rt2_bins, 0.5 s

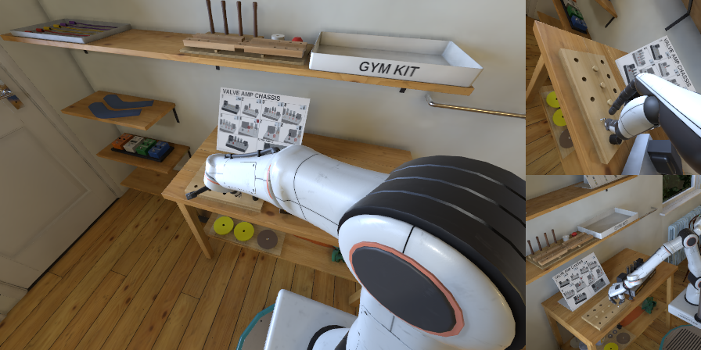R 445 433 72, 17 -18 -97, 81 58 3, 2, tips 21 49 176, 23 83 178, 9 62 105, -14 57 93, -30 55 84. Base. Head 19 47. Camera 16 184 680, 64 22 -73, 32 -95 0

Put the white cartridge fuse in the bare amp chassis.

0 127 126 121 128 128 128 244 128 128 128 128 128 128 128 128 128 128 128 128 128 128 128 128 128 128 128 128
